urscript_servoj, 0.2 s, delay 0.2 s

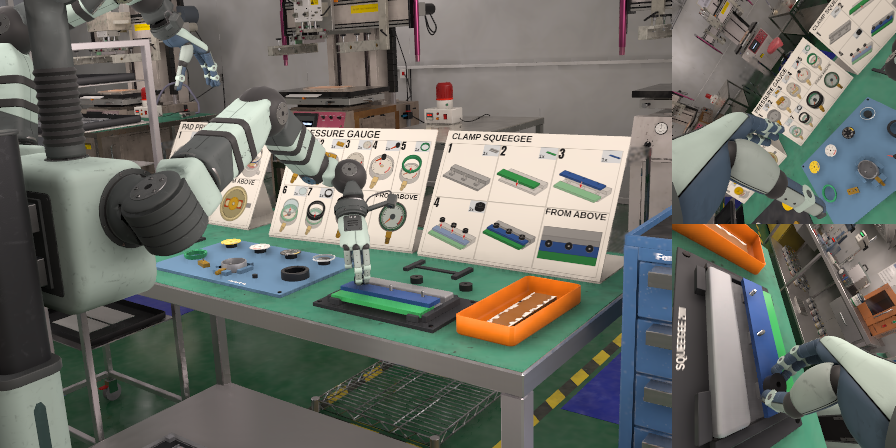R joints 119 -10 9 71 68 -70 93, 486 -245 849, 0 -1 -100, -77 -64 1, 19, tips 13 23 104, 20 53 105, 5 55 105, -9 36 47. L joints 170 17 56 86 75 -42 -28, 443 124 1218, 0 0 -100, -100 0 0, 81, tips 13 10 103, 18 -89 104, 3 -89 105, -11 -90 102. Torso joints 627. Base. Camera -610 -1126 1298, 74 63 -24, 64 -77 -6
servoj([2.0839, -0.1688, 0.1510, 1.2456, 1.1801, -1.2176, 1.6271]) # right
rq_move(196) # right
set_thumb([0.013, 0.023, 0.104]) # right
set_index([0.020, 0.053, 0.105]) # right
set_middle([0.005, 0.055, 0.105]) # right
set_ring([-0.009, 0.036, 0.047]) # right
servoj([2.9606, 0.2937, 0.9827, 1.4979, 1.3031, -0.7246, -0.4826]) # left
rq_move(0) # left
set_thumb([0.013, 0.010, 0.103]) # left
set_index([0.018, -0.089, 0.104]) # left
set_middle([0.003, -0.089, 0.105]) # left
set_ring([-0.011, -0.090, 0.102]) # left
set_torso([0.627])
set_base([0.000, 0.000, 0.0000])

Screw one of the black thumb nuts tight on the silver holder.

servoj([1.9570, -0.0070, 0.1035, 0.9722, 1.2516, -1.6696, 2.1878]) # right
rq_move(241) # right
set_thumb([0.013, 0.032, 0.102]) # right
set_index([0.019, 0.050, 0.104]) # right
set_middle([0.005, 0.049, 0.104]) # right
servoj([2.9618, 0.2928, 0.9826, 1.4959, 1.3045, -0.7267, -0.4843]) # left
set_base([0.000, 0.000, -0.0002])
